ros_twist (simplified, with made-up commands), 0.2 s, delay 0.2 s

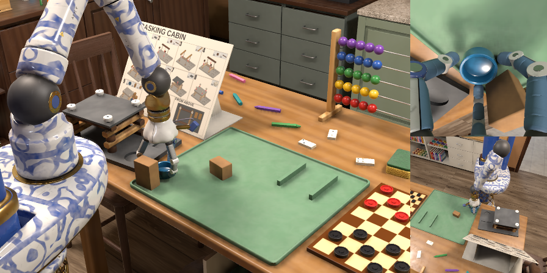R 347 -136 33, 0 0 -100, -100 0 0, 62, tips 0 -39 146, 33 20 147, -34 20 147. Base. Camera -786 -801 840, 79 37 -48, 41 -91 -4

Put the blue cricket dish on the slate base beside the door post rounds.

twist: {linear: {x: 0.000, y: 0.000, z: 0.000}, angular: {x: 0.00, y: 0.00, z: 0.00}}
gripper: {position: 0.051}
thumb: {thumb_x: 0.000, thumb_y: -0.005, thumb_z: 0.000}
index: {index_x: 0.002, index_y: 0.001, index_z: 0.000}
middle: {middle_x: 0.020, middle_y: -0.016, middle_z: 0.000}
cmd_vel: {linear: {x: 0.000, y: 0.000}, angular: {z: 0.00}}
